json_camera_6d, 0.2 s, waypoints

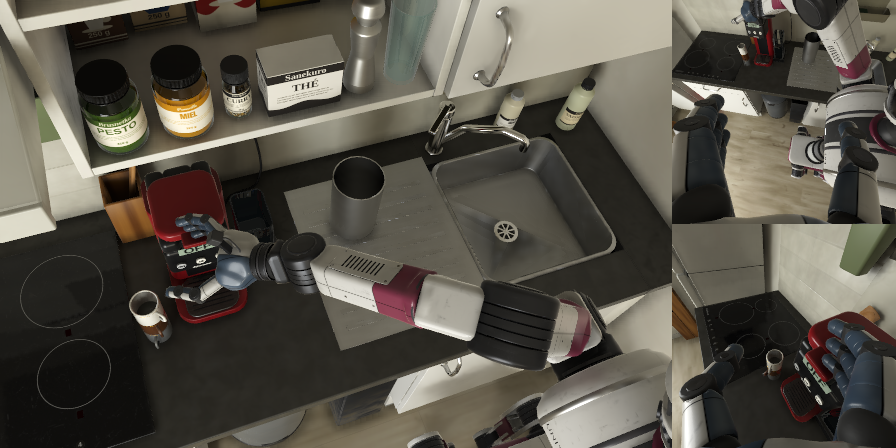R -255 59 1023, -91 0 41, 16 -92 35, 98, tips 0 -58 145, 23 57 147, 0 57 147, -23 55 147. L 289 374 631, -43 -27 86, 88 -33 33, 126, tips 0 76 145, 23 -74 147, 0 -74 147, -23 -74 147. Camera 1322, 6 -50 -87
{"right": {"position": [-0.255, 0.059, 1.023], "rotation": [-0.377, -0.388, -0.841, 0.162, -0.922, 0.353], "gripper": 0.098, "thumb": [0.000, -0.058, 0.145], "index": [0.023, 0.057, 0.147], "middle": [0.000, 0.057, 0.147], "ring": [-0.023, 0.055, 0.147]}, "left": {"position": [0.289, 0.374, 0.631], "rotation": [-0.197, -0.904, -0.379, 0.882, -0.332, 0.334], "gripper": 0.126, "thumb": [0.000, 0.076, 0.145], "index": [0.023, -0.074, 0.147], "middle": [0.000, -0.074, 0.147], "ring": [-0.023, -0.074, 0.147]}}

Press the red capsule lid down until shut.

{"right": {"position": [-0.246, 0.051, 1.002], "rotation": [-0.378, -0.418, -0.826, 0.163, -0.908, 0.385], "gripper": 0.110, "thumb": [0.000, -0.065, 0.145], "index": [0.023, 0.063, 0.147], "middle": [0.000, 0.063, 0.147], "ring": [-0.023, 0.067, 0.147]}, "left": {"position": [0.288, 0.373, 0.631], "rotation": [-0.198, -0.905, -0.377, 0.882, -0.332, 0.335], "gripper": 0.126, "thumb": [0.000, 0.076, 0.145], "index": [0.023, -0.074, 0.147], "middle": [0.000, -0.074, 0.147], "ring": [-0.023, -0.074, 0.147]}}
